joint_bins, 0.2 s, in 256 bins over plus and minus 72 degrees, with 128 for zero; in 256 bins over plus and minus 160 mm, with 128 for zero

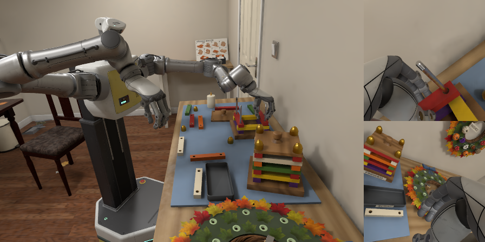R joints 99 95 -78 114 -95 74 -127, 544 -344 260, 0 0 -100, 98 -18 0, 30, tips 15 27 134, 25 73 135, 7 74 135, -11 74 132. L joints 74 43 -68 91 46 -86 86, 779 170 85, 0 0 -100, -92 -39 0, 19, tips 15 -31 134, 25 -66 135, 7 -66 135, -12 -66 131. Torso joints 649. Base. Camera 954 -881 558, -46 78 -42, 88 47 -8

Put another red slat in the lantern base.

128 128 128 128 128 128 128 72 128 128 128 128 128 128 128 128 128 128 128 128 127 128 128 128 127 129 128 12 129 142 132 129 121 130 129 125 129 128 126 129 128 128 128 128
